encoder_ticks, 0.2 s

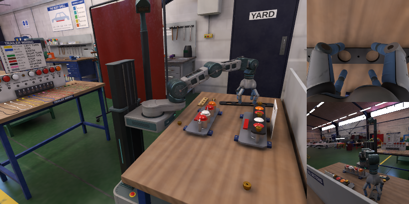R joints -31 -11 61 34 -1 85 77, 599 444 40, -1 0 -100, 83 -55 0, 105, tips 0 -62 158, 62 0 158, 0 62 157, -62 0 157. Torso joints 538. Base. Camera 625 -943 524, -48 81 -35, 87 48 -7
1698,1920,2745,2438,2036,3013,2919,105,0,-62,158,62,0,158,0,62,157,-62,0,157,538,0,0,2048

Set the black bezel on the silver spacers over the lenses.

1704,1913,2754,2457,2035,2983,2921,106,0,-62,158,63,0,158,0,63,157,-63,0,157,538,0,0,2048
